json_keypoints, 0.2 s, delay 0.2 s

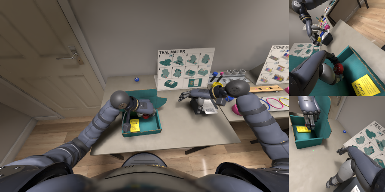R 420 -261 127, -12 13 -98, 71 71 0, 96, tips 15 -12 123, 23 106 124, 7 106 125, -10 40 66, -22 39 60. L 368 -9 108, 18 2 -98, -11 99 0, 35, tips 16 -20 124, 24 -70 125, 7 -71 125, -10 -43 56, -22 -42 51. Base. Head 0 53. Camera 125 0 605, 60 0 -80, 0 -100 0
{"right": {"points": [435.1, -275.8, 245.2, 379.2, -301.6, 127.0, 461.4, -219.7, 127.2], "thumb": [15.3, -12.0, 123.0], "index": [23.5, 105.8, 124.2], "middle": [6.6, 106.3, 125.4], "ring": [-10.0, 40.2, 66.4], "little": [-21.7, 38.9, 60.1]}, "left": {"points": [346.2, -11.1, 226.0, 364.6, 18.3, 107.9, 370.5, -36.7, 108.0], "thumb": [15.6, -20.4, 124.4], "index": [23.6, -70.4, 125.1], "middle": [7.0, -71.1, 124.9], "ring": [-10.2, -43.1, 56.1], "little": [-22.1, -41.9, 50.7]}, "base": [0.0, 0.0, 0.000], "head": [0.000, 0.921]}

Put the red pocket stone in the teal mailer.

{"right": {"points": [435.1, -275.7, 245.2, 379.2, -301.6, 127.0, 461.4, -219.7, 127.2], "thumb": [15.4, -12.0, 123.3], "middle": [6.8, 106.5, 125.0], "little": [-21.5, 38.9, 60.0]}, "left": {"points": [346.7, -11.3, 159.7, 365.8, 10.8, 41.6, 370.2, -29.4, 41.7], "thumb": [17.1, -42.8, 118.4], "index": [22.8, -60.6, 123.2], "middle": [5.9, -60.3, 121.8], "ring": [-10.4, -43.3, 56.0], "little": [-21.7, -41.9, 50.6]}, "head": [0.001, 0.920]}
